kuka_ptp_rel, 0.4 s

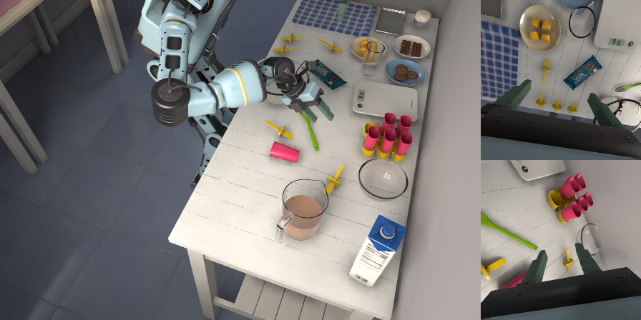R joints 84 73 -67 127 46 -61 -18, 524 -318 156, 67 9 -74, 74 -22 64, 55. L joints 120 37 -85 106 96 -96 70, 475 151 226, 0 0 -100, 0 -100 0, 110. Torso joints 420. Base. Camera 614 -1196 1057, -23 56 -79, 93 36 -1

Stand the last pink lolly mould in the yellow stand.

R: PTP_REL {A1 1.21, A2 8.71, A3 -2.62, A4 6.92, A5 3.36, A6 0.26, A7 -35.00}
